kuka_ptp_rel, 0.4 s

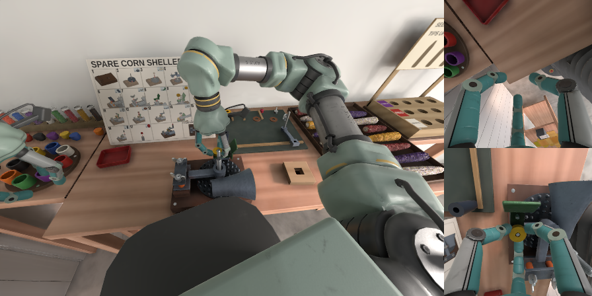R joints 99 32 -80 116 -118 131 84, 386 -129 89, -12 -8 -99, -72 69 3, 24, tips 0 -20 145, 17 10 146, -16 11 145. L joints 123 55 -100 118 -106 118 -83, 395 267 148, 1 0 -100, -27 -96 -1, 45, tips 0 30 146, 27 -15 147, -26 -16 146. Torso joints 195. Base. Head -22 47. Camera 99 -29 430, 63 -26 -73, -37 -93 0

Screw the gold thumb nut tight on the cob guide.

R: PTP_REL {A1 -4.13, A2 -0.69, A3 5.47, A4 -0.16, A5 -6.63, A6 7.80, A7 41.62}
R: GRIP(8.4)
R: SET_middle({middle_x -1.1, middle_y -0.6, middle_z -0.5})
L: GRIP(45.0)
